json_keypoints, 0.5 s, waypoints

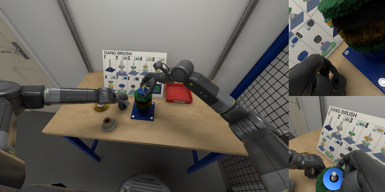R 488 67 183, -26 50 -83, 89 45 -1, 37, tips 15 11 125, 15 81 126, 6 43 74, -10 40 66, -21 39 60. L 492 197 16, 0 0 -100, -97 23 0, 18, tips 16 -23 124, 16 -68 125, 7 -45 63, -10 -43 56, -22 -42 51. Base. Head 7 46. Camera 79 11 575, 68 9 -73, 13 -99 0
{"right": {"points": [518.6, 7.2, 282.3, 462.4, 54.7, 183.4, 513.2, 80.1, 183.1], "thumb": [15.3, 10.6, 124.6], "index": [15.2, 81.2, 125.5], "middle": [6.1, 43.5, 74.1], "ring": [-9.8, 39.9, 66.2], "little": [-21.2, 38.9, 59.8]}, "left": {"points": [491.7, 196.7, 136.5, 473.0, 201.0, 16.5, 510.3, 192.2, 16.5], "thumb": [15.5, -23.5, 123.7], "index": [15.8, -68.4, 124.6], "middle": [6.6, -45.3, 63.0], "ring": [-9.8, -43.0, 55.5], "little": [-21.8, -41.6, 50.8]}, "base": [0.0, 0.0, 0.000], "head": [0.127, 0.799]}

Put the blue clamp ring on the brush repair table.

{"right": {"points": [518.8, 7.2, 282.2, 471.3, 59.1, 183.2, 504.7, 75.9, 183.0], "thumb": [16.2, 30.8, 121.7], "index": [17.0, 59.9, 121.6], "middle": [6.1, 43.5, 71.1], "ring": [-9.8, 39.9, 63.2], "little": [-21.2, 38.9, 57.8]}, "left": {"points": [491.8, 196.8, 134.4, 480.2, 199.4, 14.4, 502.6, 194.1, 14.4], "thumb": [16.6, -42.6, 118.7], "index": [17.4, -51.0, 119.4], "middle": [6.6, -44.5, 63.6], "ring": [-9.9, -43.2, 55.2], "little": [-21.1, -40.8, 51.4]}, "base": [0.1, -0.1, 0.000]}
